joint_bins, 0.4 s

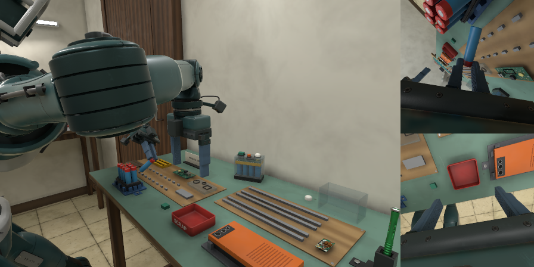R joints 114 79 -106 122 -82 93 -137, 357 -337 158, 0 0 -100, 0 -100 0, 99. L joints 77 38 -92 101 -59 44 -17, 417 -20 92, -15 -78 -60, 83 23 -50, 17. Torso joints 345. Base. Camera 47 -775 347, 61 77 -21, 78 -62 -3

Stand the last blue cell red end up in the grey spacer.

128 128 128 128 128 128 128 229 93 137 160 114 165 161 37 22 128 128 128 128
